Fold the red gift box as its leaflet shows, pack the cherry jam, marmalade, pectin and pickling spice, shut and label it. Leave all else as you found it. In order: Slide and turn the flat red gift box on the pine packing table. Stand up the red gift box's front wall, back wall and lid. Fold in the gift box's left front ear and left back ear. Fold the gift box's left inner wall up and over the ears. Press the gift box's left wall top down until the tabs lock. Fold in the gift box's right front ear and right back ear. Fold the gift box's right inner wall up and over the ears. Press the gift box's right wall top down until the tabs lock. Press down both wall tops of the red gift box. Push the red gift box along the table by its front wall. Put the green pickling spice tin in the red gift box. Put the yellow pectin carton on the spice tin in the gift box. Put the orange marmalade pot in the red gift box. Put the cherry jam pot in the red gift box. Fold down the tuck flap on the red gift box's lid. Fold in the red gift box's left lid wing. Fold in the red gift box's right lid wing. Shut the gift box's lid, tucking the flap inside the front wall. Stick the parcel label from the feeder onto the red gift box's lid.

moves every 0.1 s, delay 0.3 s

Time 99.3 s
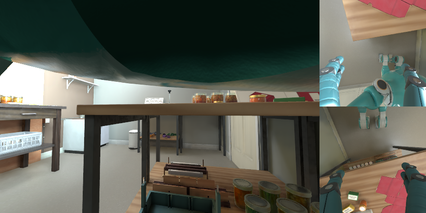C497 R538446308500600499409500542126t500425646i512574647m488574647e589422267 L458441325500600499591500459126t500575645i512426647m488426647e402420293 E525497

hold
R500499500 L500499500
R500495499e499496499 L500495499e500493496
R499490499e499491498 L500491499e500488494
R499486499e498486497 L499487499e499484495
R500484500e498483496 L499484499e499482497
R500481500e498480496 L500480500e500478496
R500477499501500500500e496478496 L500476500501500500500e501476495
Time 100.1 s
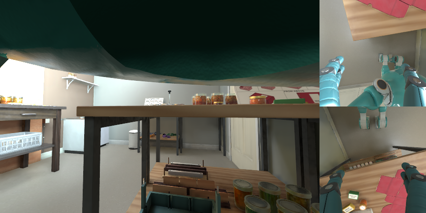C497 R538445308500600499409500542126t500425646i512574647m488574647e588421267 L458440325500600499591500459126t500575645i512426647m488426647e403418292 E525497

R500473499e494477496 L500473500e503475495
R500475500e494478496 L500475500e503476495
R500479501e495479497 L500479500e502477496
R500481501e497480497 L500481500e501479496
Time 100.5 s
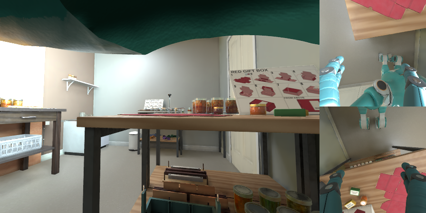C497 R538445308500600500409500542126t500425646i512574647m488574647e587422265 L458440325500600500591500459126t500575645i512426647m488426647e403418291 E525497

R500481500e497480497 L500481500e500479497
R500480499e497479497 L501480500e501478497
R500479500e497479497 L501480500e501478496
R500478500e496478497 L500478500e502478496
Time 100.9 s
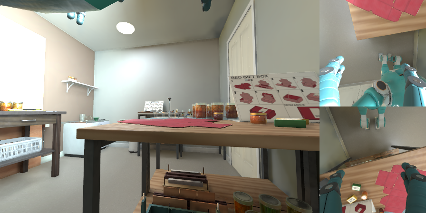C497 R538444308500600500409499542126t500425646i512574647m488574647e585421263 L458438325500600500591500459126t500575645i512426647m488426647e404416289 E525497

R500479500e496479497 L499479500e501478496
R500481500e497479497 L500480500e501479496
R500481500e497480497 L500481500e501479496
R500480500e497480497 L500480500e501479496
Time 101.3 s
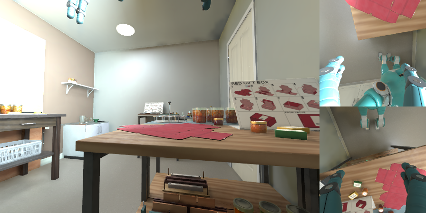C497 R537443308500600500409499542126t500425646i512574647m488574647e583421262 L458438325500600500591500459126t500575645i512426647m488426647e405416287 E525497

R500478500e496479497 L500479500e501479496
R500478500e496478497 L500478500e501478496
R500480499e497479497 L500480500e500478496
R500479499e497478497 L500479500e501477495
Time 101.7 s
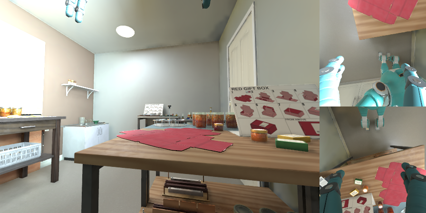C497 R537443307500600500409499542126t500425646i512574647m488574647e582420260 L457438324500600500591500459126t500575645i512426647m488426647e405414285 E525497

R500478500501500499500e497478497 L500478500e501476494
R500478500e496478497 L500478499501500499500e500476494
R499477499e496477496 L500478499e500476494
R499477499e496477496 L499478499e502475494
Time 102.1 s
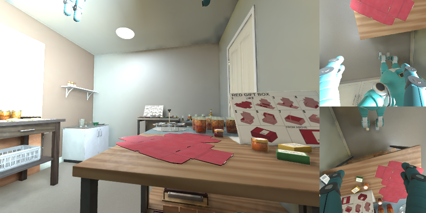C497 R537443306500600500409500542126t500425646i512574647m488574647e580419258 L457438323500600500591500459126t500575645i512426647m488426647e405413282 E525497

R500478499e496478495 L500478499e502474493
R500479500e496479496 L500479499e502474493
R500478499e495478495 L500478499e501474493
R499478499e495478494 L500478500e501475495
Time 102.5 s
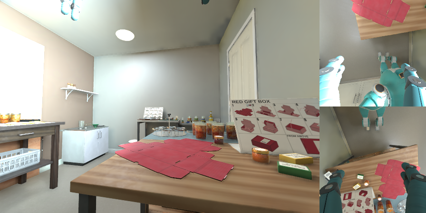C497 R536443305500600501409500542126t500425646i512574647m488574647e578419255 L456438322501600501591500459126t500575645i512426647m488426647e405412278 E525497

R499479500e494479494 L500480500e500477497
R500479500e492479493 L500480500e500478498
R500480500e491480492 L500480500e500480500
R501484501e489481491 L500483501e500483502
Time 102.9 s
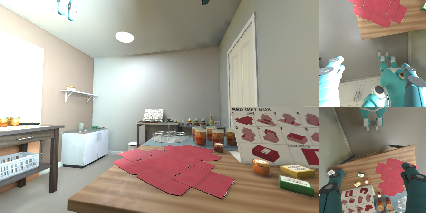C497 R535445303500600501409500542126t500425646i512574647m488574647e575423251 L455440320501600501591500459126t500575645i512426647m488426647e405414274 E525497

R501488502e487483490 L500488502e500486501
R501493503499500500500e488488492 L501493503499500500500e502492503
R501498503e491494496 L502498504e503499507
R502503504499500501500e497501501 L502502504499500501500e502504509
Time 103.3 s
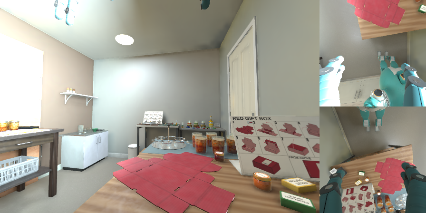C497 R535448302500600501409500542126t500425646i512574647m488574647e570425247 L455443319501600501591500459126t500575645i512426647m488426647e405416273 E525497

R501500502 L501500502
R500499500 L500499500500500500500
hold
hold
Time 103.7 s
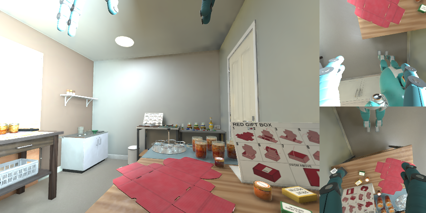C497 R535455303500600499409500542126t500425646i512574647m488574647e566430245 L456449320500600499591500459126t500575645i512426647m488426647e406423275 E525497

E500513
hold
hold
hold
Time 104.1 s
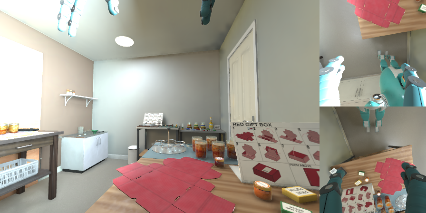C497 R535455303499600499409500542126t500425646i512574647m488574647e566430245 L456449320500600499591500459126t500575645i512426647m488426647e406423276 E525497

hold
hold
E499502
E493519
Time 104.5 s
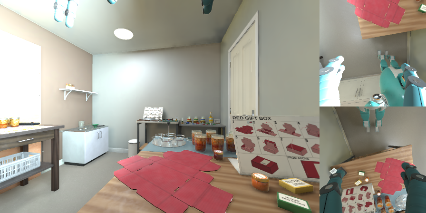C500 R535454303499600499409500542126t500425646i512574647m488574647e566429244 L456448320500600499591500459126t500575645i512426647m488426647e406422275 E525500

E481548
E468582
E458606
E455613
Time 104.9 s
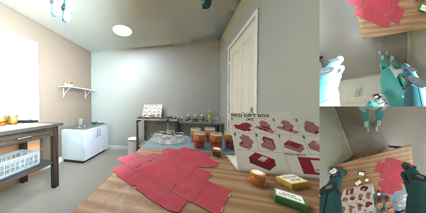C502 R534453303499600500409500541126t500425646i512574647m488574647e566428245 L454448319500600499592500460126t500575645i512426647m488426647e406421274 E524502

E460600
E473569
hold
hold
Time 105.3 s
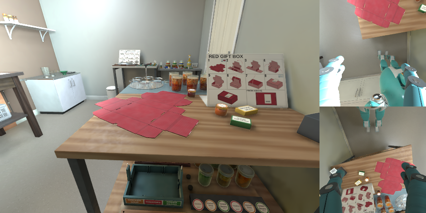C527 R521443307499600499403500525126t500425646i512574647m488574647e563419255 L440438310500600499597500476126t500575645i512426647m488426647e399412257 E514527

hold
hold
hold
hold
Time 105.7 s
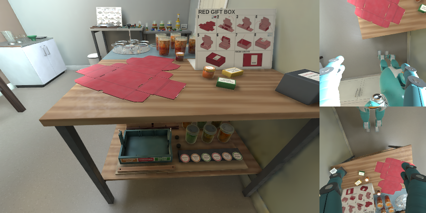C537 R516439309499600499402500519126t500425646i512574647m488574647e560415261 L434434306500600499598500482126t500575645i512426647m488426647e398408251 E510537

hold
B503502501
B509507504
B516514508
B524521512
B531527516
B536531518
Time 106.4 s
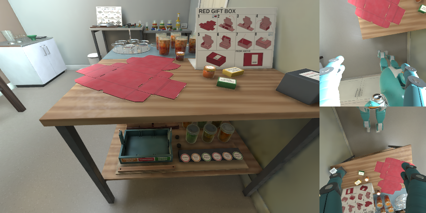C537 R516439309499600500402499518126t500425646i512574647m488574647e560415261 L434434306500600500598500482126t500575645i512426647m488426647e397408251 E510537

B538533519
B540535520
B541536521
B541535521
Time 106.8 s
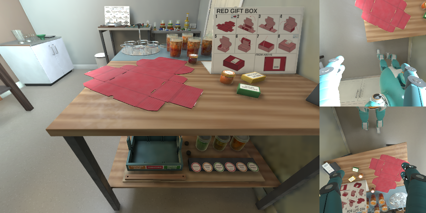C537 R516439309499600500402500518126t500425646i512574647m488574647e560415261 L434434306500600499598500482126t500575645i512426647m488426647e398408251 E510537

B538532519
B533528516
B527524514
B520518511
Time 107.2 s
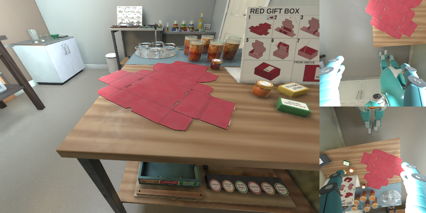C537 R516439309500600500402500518126t500425646i512574647m488574647e561415261 L434434306500600500598500482126t500575645i512426647m488426647e398408251 E510537

B513512507
B506505503
hold
hold
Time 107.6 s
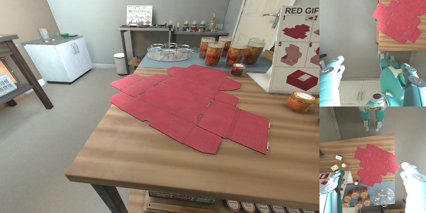C537 R516439310500600499402500518126t500425646i512574647m488574647e561415260 L434434306500600499598500482126t500575645i512426647m488426647e398408250 E510537

hold
hold
hold
hold
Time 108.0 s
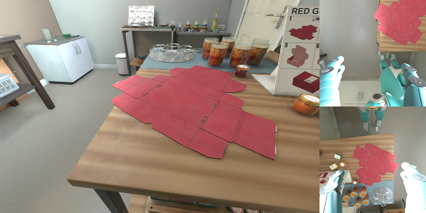C537 R516439309499600500402500518126t500425646i512574647m488574647e560415261 L434434306500600499598500482126t500575645i512426647m488426647e397408251 E510537

hold
hold
hold
E499500
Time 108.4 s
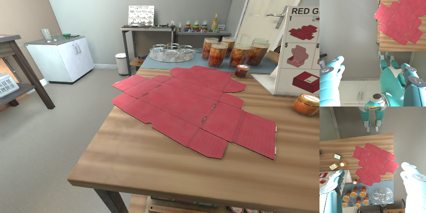C537 R516439310500600499402500518126t500425646i512574647m488574647e561415261 L434434306500600499598500482126t500575645i512426647m488426647e398408251 E510537

E485500
E463500
E445500
E445500
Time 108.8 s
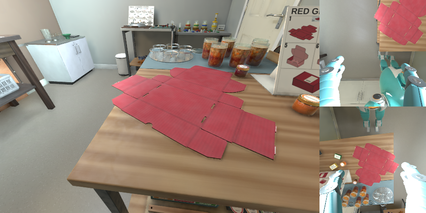C537 R516439309500600500402500518126t500425646i512574647m488574647e560415261 L434434306500600499598500482126t500575645i512426647m488426647e398408251 E510537

hold
hold
hold
hold
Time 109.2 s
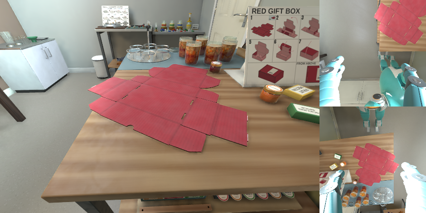C537 R501439312500600499400500500126t500425646i512574647m488574647e554415272 L421434294500600499600500500126t500575645i512426647m488426647e395408233 E500537

hold
hold
hold
Lt500501500i500499500m500499500
Lt500507496i500493497m500493497
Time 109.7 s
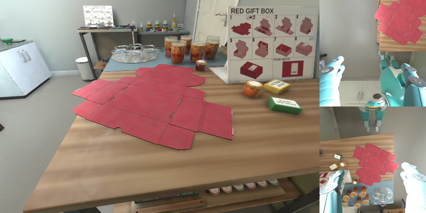C537 R496439312500600499400500494126t500425646i512574647m488574647e551415275 L417434289500600499600500507126t500575645i512426647m488426647e395408226 E496537

Lt500516490i500483491m500483491
Lt500522483i500477485m500477485
Lt500520484i500479485m500479485
Li500486489m500486489
hold
Lt500502498
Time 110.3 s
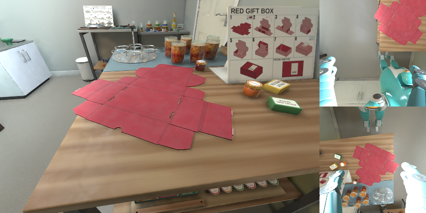C537 R496439312500600499400500494126t500425646i512574647m488574647e551415275 L417434289500600499600500507126t500589637i512411639m488411639e395408226 E496537

hold
Rt500499499i500501499m500501499
Rt500493496i500508496m500508496
Rt500483490i500518491m500518491
Rt500477484i500524485m500524485
Rt500479483i500521485m500521485
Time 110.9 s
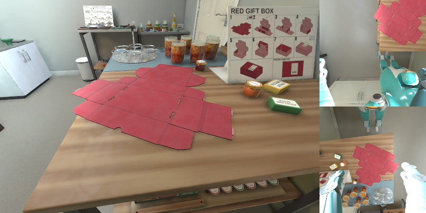C537 R496439312500600499400500494126t500425646i512574647m488574647e551415275 L417434289500600499600500507126t500602626i512398629m488398629e395408226 E496537

Rt500488489
hold
hold
hold
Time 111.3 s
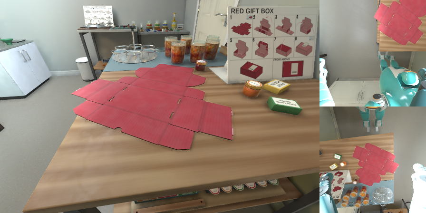C537 R496439312500600499400500494126t500403631i512596634m488596634e551415275 L417434289500600499600500507126t500602626i512398629m488398629e395408226 E496537

hold
L499500499500499499500
L496499498500498498500
L492498496500497496500
L488497493500495493500e490503490
L484497491500493491500e487504487
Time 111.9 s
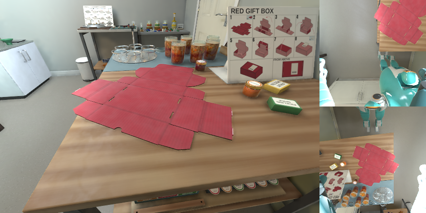C537 R496439312500600499400500494126t500398626i512601630m488601630e551415275 L417434289501600499600500507126t500602626i512398629m488398629e395408226 E496537

L482496489500491489500e485506485
L480497488500490486500e482508485
L477498487500490483500e479512483
L475497486500490481500e477515480
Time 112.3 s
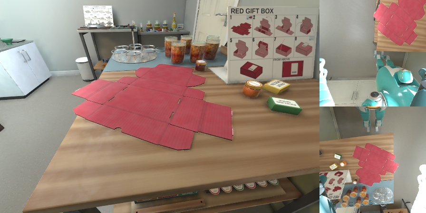C537 R496439312500600499400500494126t500398626i512601630m488601630e551415275 L413433286510600500599490514126t500602626i512398629m488398629e391409223 E496537

L474500485499489479500e475520481
L474501485499489476500e474523481
L473505487498489474500e474527482
L471509490499490474500e473532484
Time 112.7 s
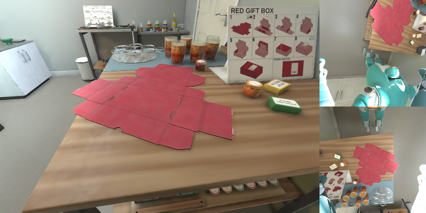C537 R496439312500600499400500494126t500398626i512601630m488601630e551415276 L404432281533594503590467529126t500602626i512398629m488398629e382414215 E496537

L469514494499491475500e475536487
L467525500500490478500e477541493
L466537509501490483500e477546496
L468548518501491488500e480548502
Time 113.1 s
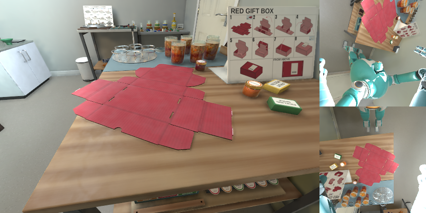C537 R496439312500600500400499494126t500398626i512601630m488601630e551415275 L393434276565576509567438542126t500602626i512398629m488398629e370426207 E496537

L473558526500491492500e484550508
L484564533500493494500e487551516
L496568539499495495500e493551523
L509570544498498496500e498549531
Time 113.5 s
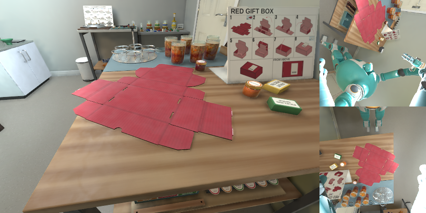C537 R496439312500600500400500494126t500398626i512601630m488601630e551415275 L381445278580557518543424549126t500602626i512398629m488398629e361445206 E496537

L522571549498500499500e504547536
L533578554497500505500
L536581556496499512500
L533580554496498520500
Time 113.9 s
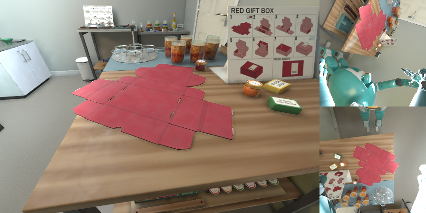C537 R496439312500600500400500494126t500398626i512601630m488601630e551415275 L378476296584549524531421553126t500602626i512398629m488398629e357467215 E496537

L526575549497498525500e518514538
L522568545500499528500e519508536
L520560543504501529500e521506534
L520549542507503529500e522503533
